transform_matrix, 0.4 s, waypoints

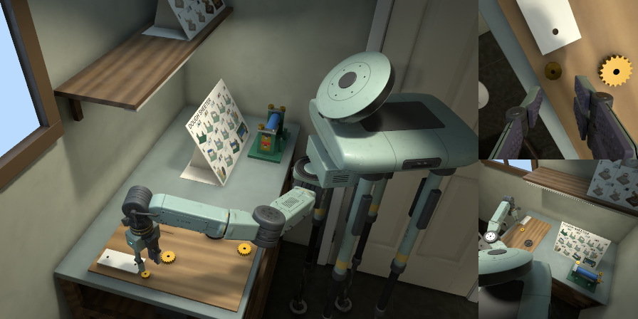R 793 224 90, 0 0 -100, -75 -67 0, 36. Base. Camera 653 1026 1082, -13 -78 -61, -99 14 3
matrix: 0.666 -0.746 -0.001 0.793 -0.746 -0.666 -0.001 0.224 0.001 0.001 -1.000 0.090; gripper: 0.036
base: 0.000 0.000 0.000

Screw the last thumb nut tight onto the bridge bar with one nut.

matrix: 0.703 -0.712 0.006 0.798 -0.712 -0.703 0.001 0.231 0.004 -0.006 -1.000 0.089
